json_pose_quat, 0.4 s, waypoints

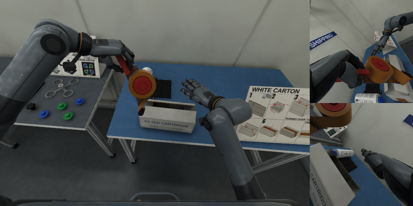R 506 -173 991, 34 11 -93, 88 30 36, 28, tips 58 103 74, 33 143 97, 6 153 101, -22 141 101. L 536 111 1160, 22 -29 -93, -31 89 -34, 16, tips 16 -31 123, 25 -63 125, 6 -63 123, -14 -62 121. Base. Head 0 52. Camera 126 0 1467, 62 0 -78, 0 -100 0
{"right": {"position": [0.506, -0.173, 0.991], "rotation": [0.109, 0.572, 0.800, 0.145], "gripper": 0.028, "thumb": [0.058, 0.103, 0.074], "index": [0.033, 0.143, 0.097], "middle": [0.006, 0.153, 0.101], "ring": [-0.022, 0.141, 0.101]}, "left": {"position": [0.536, 0.111, 1.160], "rotation": [0.082, -0.175, 0.968, -0.163], "gripper": 0.016, "thumb": [0.016, -0.031, 0.123], "index": [0.025, -0.063, 0.125], "middle": [0.006, -0.063, 0.123], "ring": [-0.014, -0.062, 0.121]}, "base": [0.000, 0.000, 0.000], "head": [0.001, 0.902]}

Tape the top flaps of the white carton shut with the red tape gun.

{"right": {"position": [0.477, -0.192, 0.940], "rotation": [0.101, 0.564, 0.808, 0.137], "gripper": 0.027, "index": [0.034, 0.142, 0.097], "ring": [-0.022, 0.145, 0.096]}, "left": {"position": [0.538, 0.019, 1.179], "rotation": [0.240, -0.006, 0.962, -0.131], "gripper": 0.001, "thumb": [0.022, -0.065, 0.107], "index": [0.023, -0.039, 0.114], "middle": [0.006, -0.056, 0.120], "ring": [-0.014, -0.058, 0.120]}, "head": [0.001, 0.904]}
